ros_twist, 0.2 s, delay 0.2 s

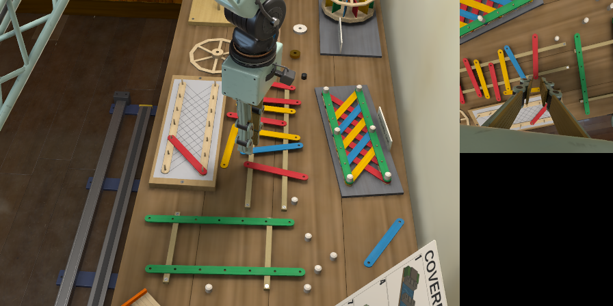R 513 589 94, -2 0 -100, -37 -93 0, 22. Camera 555 -377 1079, -6 68 -73, 100 8 0

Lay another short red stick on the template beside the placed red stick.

twist: {linear: {x: 0.052, y: -0.011, z: -0.074}, angular: {x: 0.01, y: 0.00, z: 0.13}}
gripper: {position: 0.022}
